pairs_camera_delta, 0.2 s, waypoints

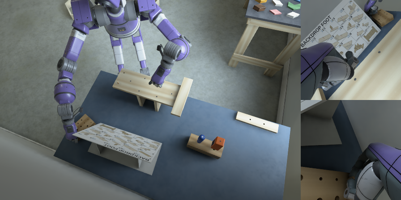R -463 232 1211, -18 46 87, 28 87 -40, 0, tips 17 36 106, 19 54 108, 7 44 66, -10 41 58. L 44 -88 1072, 9 40 91, 64 -73 26, 0, tips 41 -82 87, 21 -43 64, 5 -40 64, -10 -37 59. Base. Camera 1194, -8 -41 -91

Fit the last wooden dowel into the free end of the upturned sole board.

R: position x=+0 y=+0 z=+0 thumb thumb_x=+1 thumb_y=+5 thumb_z=-2 index index_x=+0 index_y=-5 index_z=-3 middle middle_x=+0 middle_y=+0 middle_z=-3 ring ring_x=+0 ring_y=+1 ring_z=-2 | L: position x=+0 y=+0 z=+0 thumb thumb_x=-1 thumb_y=-2 thumb_z=-2 index index_x=+0 index_y=+2 index_z=+0 middle middle_x=+0 middle_y=-1 middle_z=+0 ring ring_x=+0 ring_y=+0 ring_z=+0 | base forward=+0 left=+0 turn_left=+0.0
